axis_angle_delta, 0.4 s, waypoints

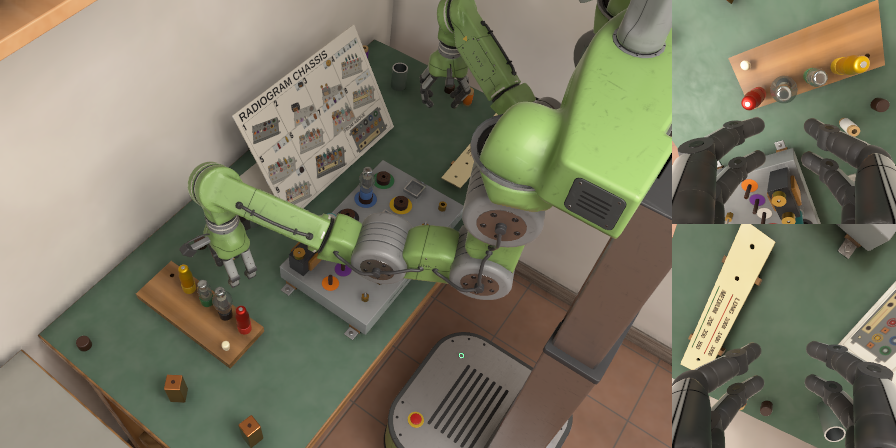R 458 -332 149, 0 0 -100, 83 56 0, 42, tips 18 -29 146, 18 29 147, -18 29 146, -18 -29 147. L 517 369 181, -1 0 -100, 94 -35 -1, 37, tips 19 26 146, 18 -27 146, -18 -26 146, -18 26 146. Base. Camera -86 834 1341, 35 -47 -81, -79 -61 1

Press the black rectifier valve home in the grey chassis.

right position: 0.0 0.0 0.0; gripper: 4.2; thumb: 0.0 0.0 0.0; index: 0.0 0.1 0.0; middle: 0.0 0.0 0.0; ring: 0.0 0.1 0.0
left position: 0.4 2.1 -3.2; rotation: 0.33 -0.91 0.27 0.7; gripper: 3.7; thumb: 0.0 0.0 0.0; index: 0.0 -0.1 0.0; middle: 0.0 0.0 0.0; ring: 0.0 0.0 0.0
base: 0.0 0.0 0.0
